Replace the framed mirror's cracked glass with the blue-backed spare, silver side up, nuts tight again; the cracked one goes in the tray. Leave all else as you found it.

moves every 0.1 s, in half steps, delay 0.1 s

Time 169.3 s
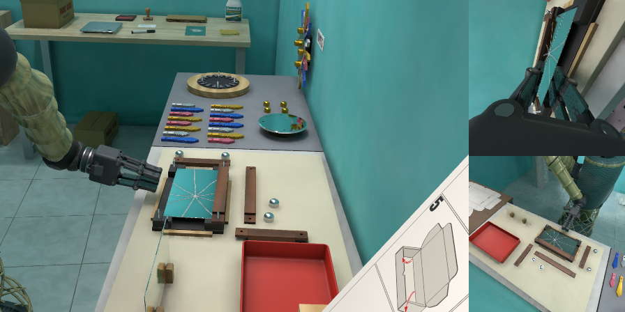C527 R455655523596528498472596501020e405555438

hold
R512512500
R523524500
R525526501
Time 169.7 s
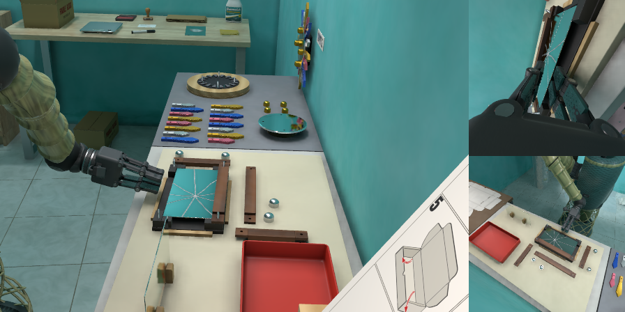C527 R456656523596528497472596501020e406555438

R523518500
R523508500
R524502498
R523498500
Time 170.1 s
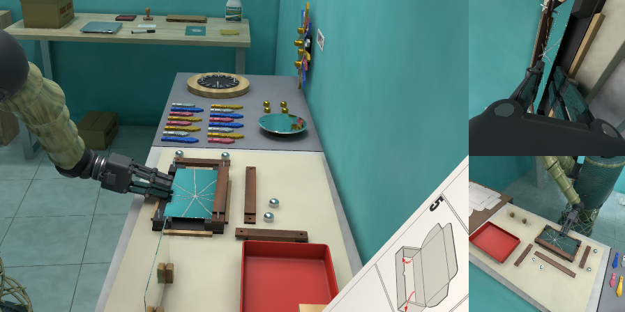C527 R462660523596528497472596501020e408558439

R521496501
R512494500
R504490500
R502484501
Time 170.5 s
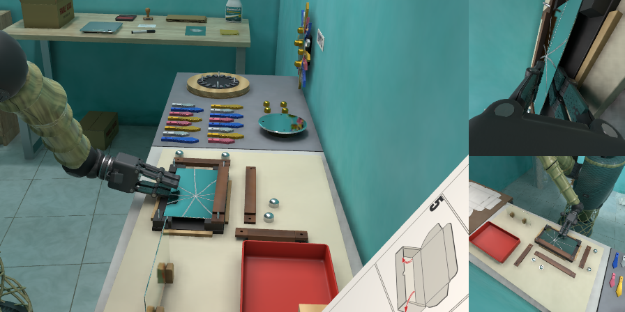C527 R466660523596528497472596501020e408558439

R502480501
R502486501
R500494500
hold
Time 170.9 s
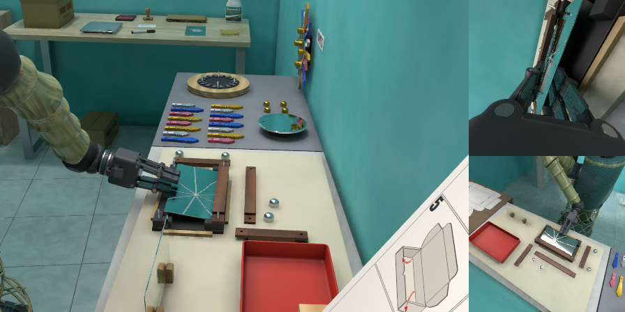C527 R466657523596528497472596501020e406556438

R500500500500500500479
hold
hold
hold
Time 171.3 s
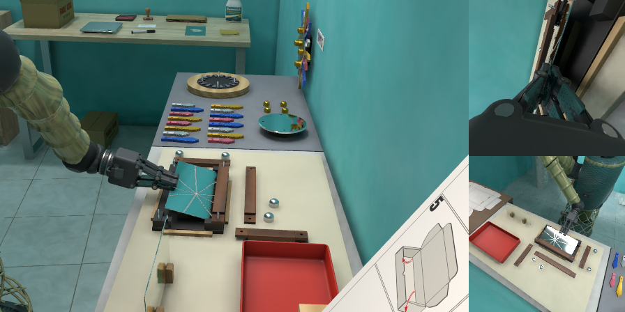C527 R466657523596528497472596501001e406556438

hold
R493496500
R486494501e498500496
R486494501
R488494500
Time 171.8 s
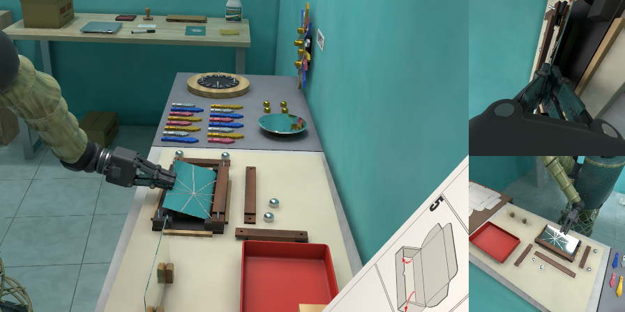C527 R465656523596528497472596501001e406556437

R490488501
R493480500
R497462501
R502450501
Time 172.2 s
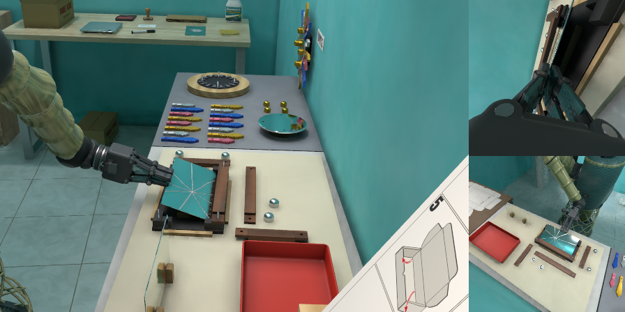C527 R463652523596528497472596501003e404554436

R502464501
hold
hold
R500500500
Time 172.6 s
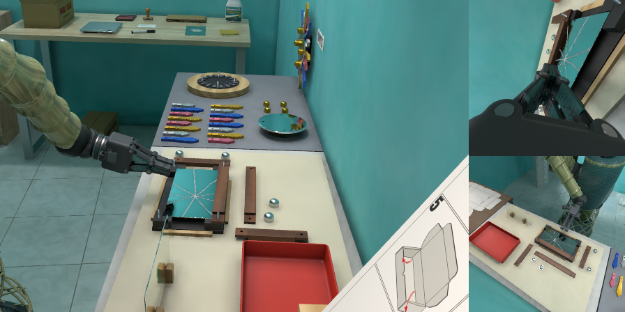C527 R463647523596528497472596501000e399550434

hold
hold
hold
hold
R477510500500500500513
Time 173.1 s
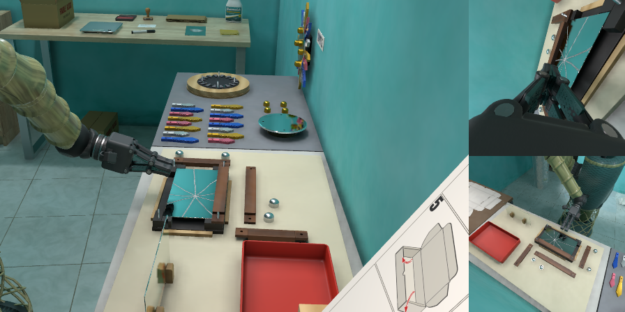C527 R463646523596528497472596501000e399550435

R458522500500500500520
R464538502
R481550500
R498548499
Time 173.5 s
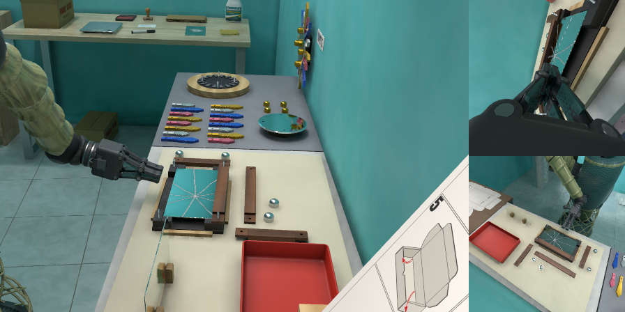C527 R456653523596528497472596501006e402551437

R510536499e525530508
R518522501
R522516499
R526508499
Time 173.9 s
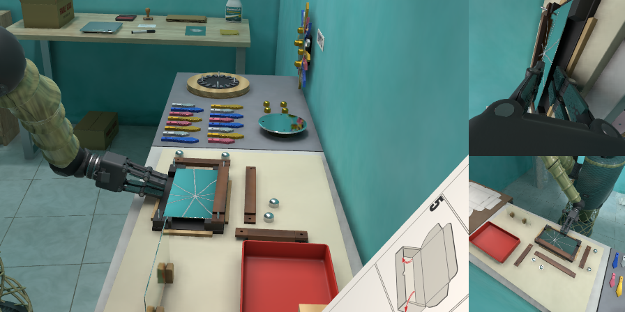C527 R459660523596528497472596501020e407557440

R528502500
R526498499
R522498499
R513494501
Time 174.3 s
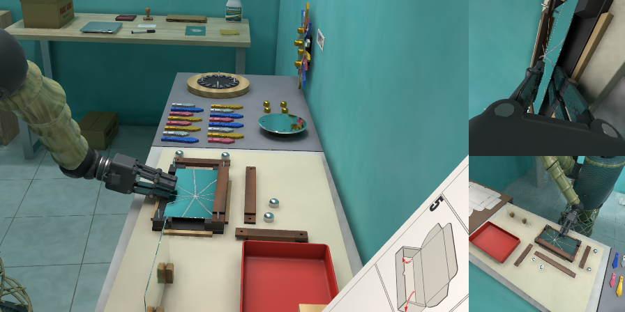C527 R464660522596528497472596501020e408558439

R506490501
R504484500
R504480500
R503486499
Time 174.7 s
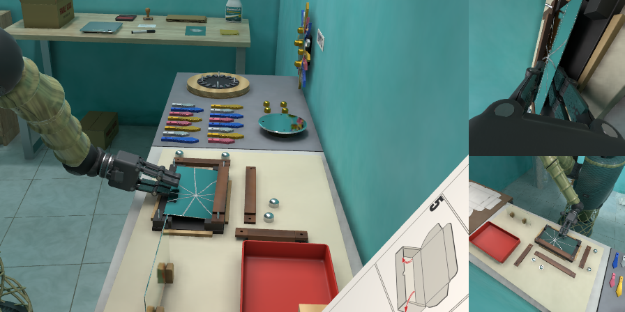C527 R466658522596528497472596501020e407557439

hold
hold
R499500502501500498480
R499498502
R500498500500500500500
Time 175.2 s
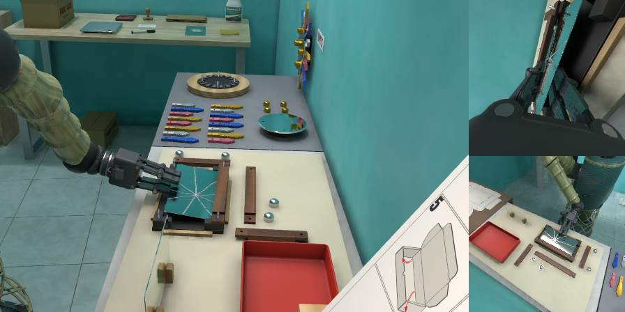C527 R466657522596528497473596501018e406556438

hold
R500500500
hold
hold
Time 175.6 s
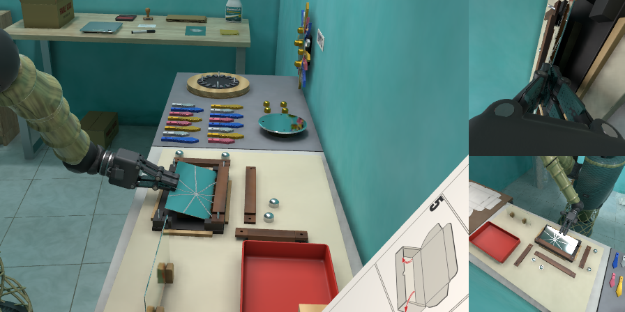C527 R466657522596528498472596501001e406556438

R493496500
R487494502
R486494501
R487494502e499500497
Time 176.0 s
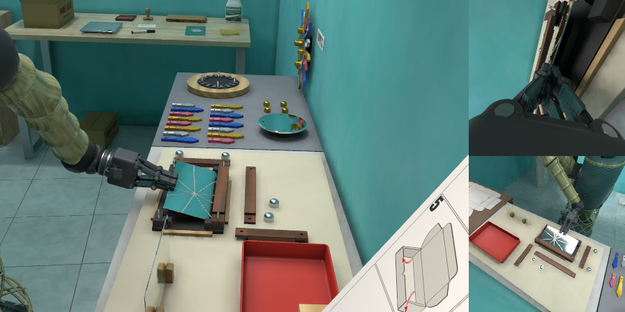C527 R465656522596528498472596501001e405555438

R490490501
R493480500
R498460499
R503448499
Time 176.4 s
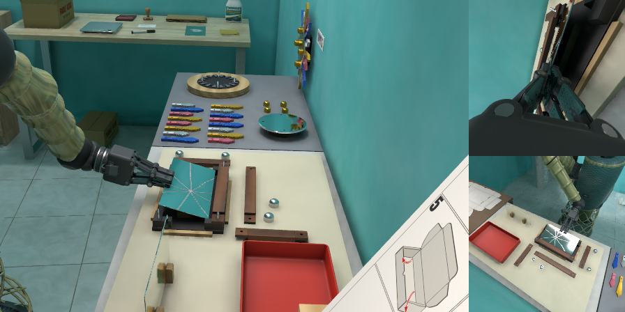C527 R463654523596528497472596501001e404554437

R502462501
hold
hold
hold
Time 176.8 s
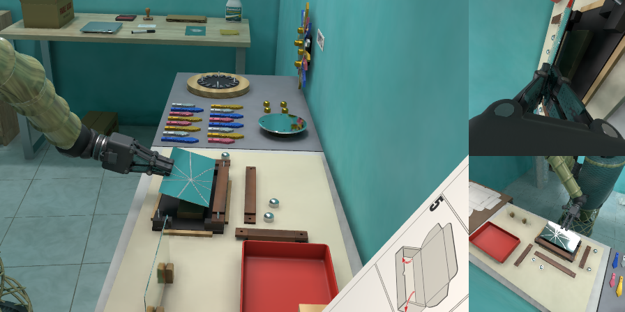C527 R463646523596528497472596501001e399549435

R515466479500500507500e469486455
R532434454501500514500e434472416
R549418427500500519500e416472395
R561426415500500519500
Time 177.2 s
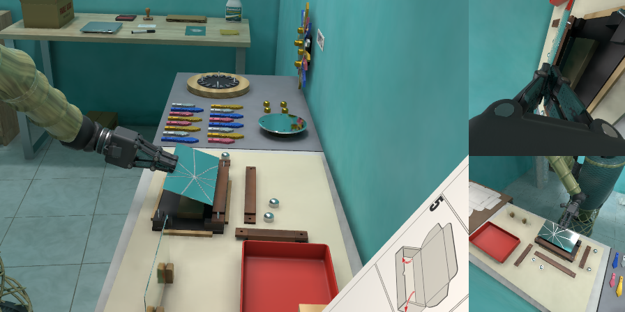C527 R467640518594533497467594501001e392546426

R568450410500500519500
R568474408501500517500
R567490409501500517500e467518438
R567498409499500518500e476520450
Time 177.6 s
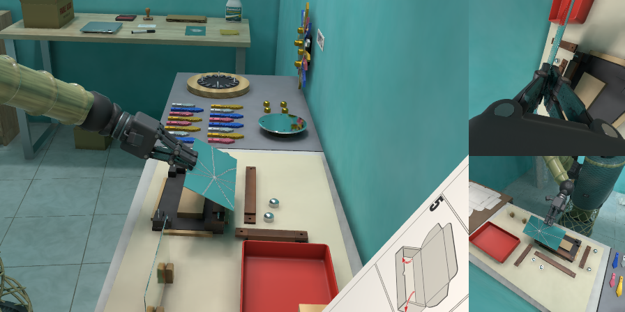C527 R481629498588547498453588501001e378545407

R567500409499500518500e481516463
R567500409501502517500e485512470
R564498410501502517500e493512477
R567498409499500518500e499514483
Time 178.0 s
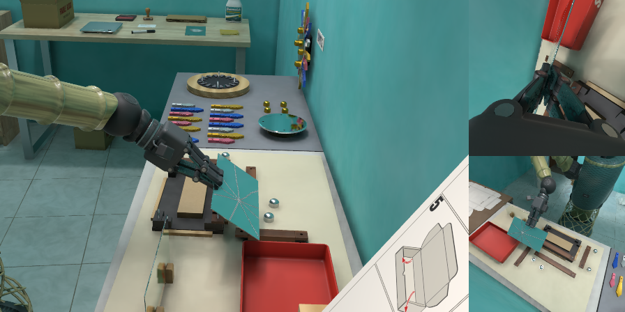C527 R496629478580559498441580502001e373549398

R566500411499500518500e507520485
R567500409501502517500e513528482
R565500408501500517500e520534482
R565498408499500518500e528540484
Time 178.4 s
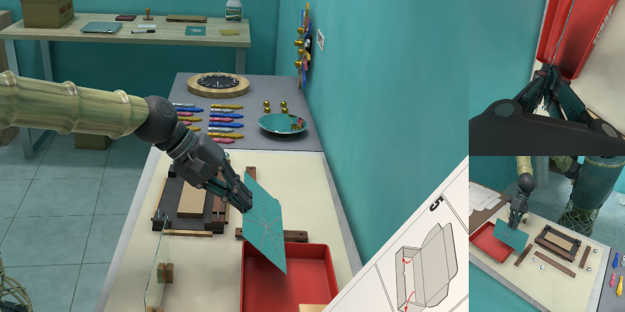C527 R511629458571571498429571503001e375553394

R567498409499500518500e535546489
R565500413500500516500e539546493
R554500427500500516500e538538502
R538498446500500516500e536528510
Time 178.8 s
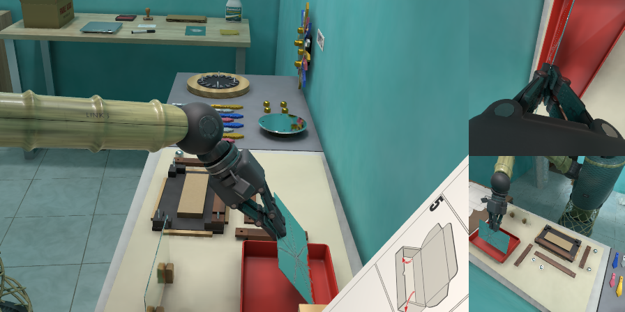C527 R526630438560580499420560502001e382563391

R519496476e523514509
R505496496
R499496502498502499500
hold
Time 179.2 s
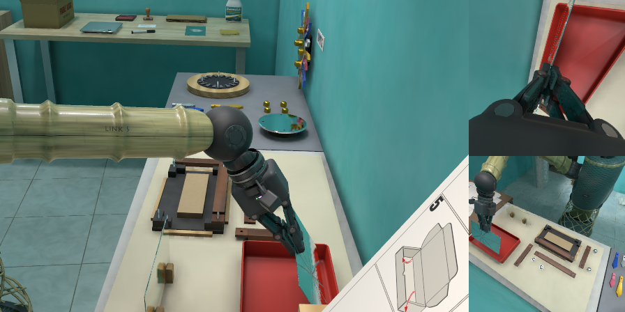C527 R531630430553585499415553503001e387567392

hold
hold
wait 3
R499496502
hold
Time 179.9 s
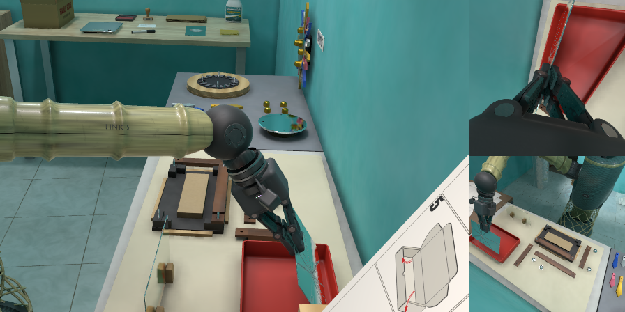C527 R531630430553585498415553503001e387567392

hold
hold
R498522499500498500500
R499546495
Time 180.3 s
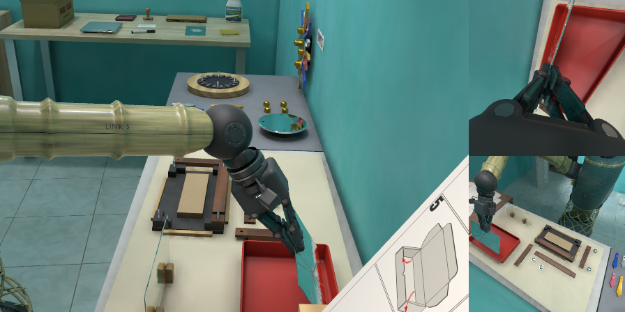C527 R531630430553585498415553503001e387567393

R506552494
R512540500
R514528504
R515518502
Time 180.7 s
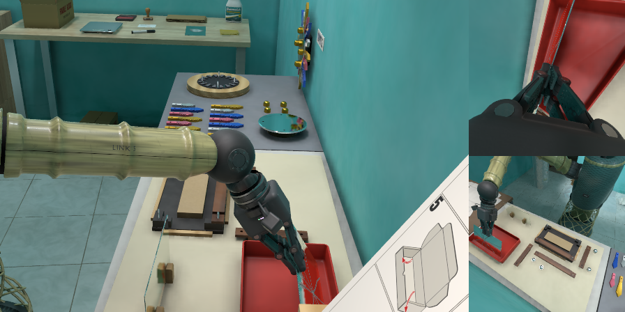C527 R533640430553585499415553502001e389570392

R513510498e512512503
R509506501500500500516e507512500
hold
hold
